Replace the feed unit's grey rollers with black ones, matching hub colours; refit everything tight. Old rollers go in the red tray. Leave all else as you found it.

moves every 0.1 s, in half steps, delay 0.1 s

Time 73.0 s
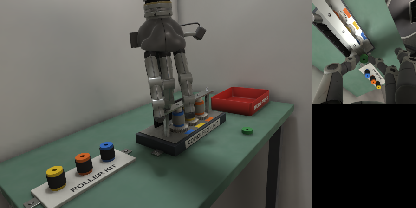C518 R503539379500600500516500401021t500477676i530595676m500521678r470595676e559420315

R500490500
hold
hold
R511500493500536500500
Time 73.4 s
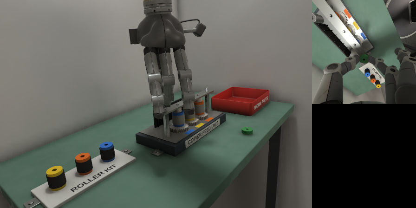C518 R503537379500600500516500401021t500477676i530595676m500521678r470595676e559419314

R521498488500576500500
R524498483500594500500
R524500485500600500500
R524498485500602500500
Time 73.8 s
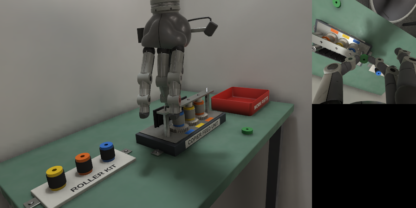C518 R508537376500600500459500409021t500477676i530595676m500521678r470595676e559417310

R524498485500602498500
R524498483500602498500
R524500483500602500500
R526498485500602500500
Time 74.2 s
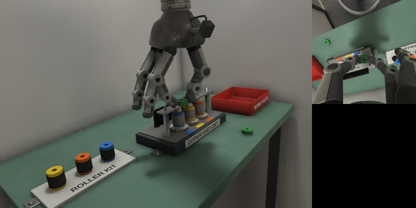C518 R513537373500600500406500465021t500477676i530595676m500521678r470595676e560415305

R524500485500602500500
R522502485500600500500
R524502483498598500500
R522504485498598500500
